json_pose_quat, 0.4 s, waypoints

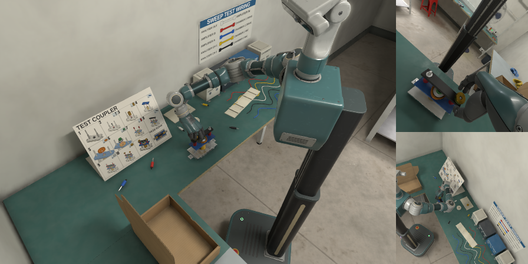R 442 -111 133, 0 0 -100, -93 37 0, 39, tips 15 20 124, 24 73 125, 6 74 125, -10 41 66, -22 39 60. Base. Camera 167 746 1113, 20 -66 -72, -96 -29 0
{"arm": {"position": [0.442, -0.111, 0.133], "rotation": [0.001, 0.562, -0.827, 0.002], "gripper": 0.039, "thumb": [0.015, 0.020, 0.124], "index": [0.024, 0.073, 0.125], "middle": [0.006, 0.074, 0.125], "ring": [-0.010, 0.041, 0.066], "little": [-0.022, 0.039, 0.060]}, "base": [0.000, 0.000, 0.000]}

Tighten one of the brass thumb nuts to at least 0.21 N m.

{"arm": {"position": [0.442, -0.110, 0.133], "rotation": [0.001, 0.558, -0.830, 0.001], "gripper": 0.026, "thumb": [0.015, 0.026, 0.124], "index": [0.024, 0.066, 0.125], "middle": [0.007, 0.065, 0.125], "ring": [-0.010, 0.041, 0.065], "little": [-0.021, 0.039, 0.060]}}
